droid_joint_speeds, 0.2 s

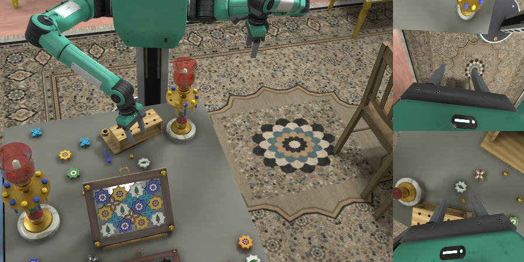R joints 108 21 -117 91 -75 53 8, 649 -20 958, 16 25 -95, 83 -56 -1, 60. L joints 138 66 -102 104 -63 115 -40, 457 401 1260, 1 0 -100, -99 -14 -1, 65. Torso joints 607. Base. Camera 1793 105 2298, -66 6 -75, 1 100 7

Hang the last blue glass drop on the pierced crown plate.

[-0.07, -0.14, -0.18, -0.30, 0.11, 0.37, 0.23, 0.50, 0.00, 0.00, 0.00, 0.00, 0.00, 0.00, 0.00, 0.41, 0.000, 0.000, 0.000, 0.00]
